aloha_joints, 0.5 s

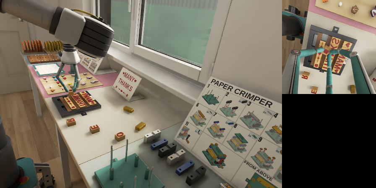R joints 67 27 -89 106 -113 87 -89, 384 3 74, -1 0 -100, 98 -22 -1, 15, tips 0 -25 199, 7 5 199, -7 5 199. Torso joints 406. Base. Camera 140 -860 495, 56 70 -44, 80 -59 9
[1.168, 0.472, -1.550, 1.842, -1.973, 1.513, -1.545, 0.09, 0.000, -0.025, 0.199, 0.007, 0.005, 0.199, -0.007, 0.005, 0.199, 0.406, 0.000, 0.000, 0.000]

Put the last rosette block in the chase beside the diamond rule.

[1.170, 0.374, -1.591, 1.822, -1.987, 1.507, -1.670, 0.00, 0.000, -0.014, 0.196, 0.004, -0.003, 0.197, -0.003, -0.003, 0.197, 0.406, 0.000, 0.000, 0.000]
